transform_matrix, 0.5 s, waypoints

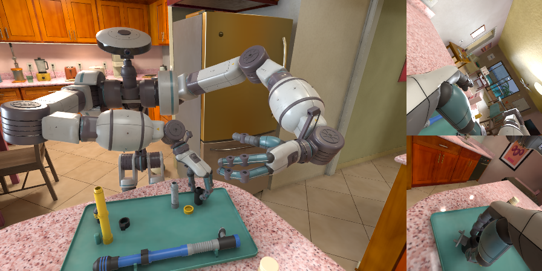R 511 283 65, 0 0 -100, 73 68 0, 32, tips 22 30 154, 30 81 155, 6 84 154. L 726 331 343, -50 -87 -3, -86 49 12, 119, tips 21 14 152, 30 -130 154, 6 -130 154. Camera 1204 165 585, -91 17 -38, 17 98 2
right matrix: -0.682 0.731 0.000 0.511 0.731 0.682 -0.003 0.283 -0.002 -0.002 -1.000 0.065; gripper: 0.032; thumb: 0.022 0.030 0.154; index: 0.030 0.081 0.155; middle: 0.006 0.084 0.154
left matrix: 0.088 -0.862 -0.500 0.726 -0.088 0.493 -0.865 0.331 0.992 0.121 -0.032 0.343; gripper: 0.119; thumb: 0.021 0.014 0.152; index: 0.030 -0.130 0.154; middle: 0.006 -0.130 0.154

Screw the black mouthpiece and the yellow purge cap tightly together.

right matrix: -0.681 0.732 0.000 0.510 0.732 0.681 -0.002 0.283 -0.001 -0.002 -1.000 0.062; gripper: 0.016; thumb: 0.023 0.045 0.151; index: 0.030 0.068 0.152; middle: 0.006 0.077 0.154
left matrix: 0.089 -0.861 -0.500 0.725 -0.088 0.493 -0.865 0.331 0.992 0.121 -0.032 0.343
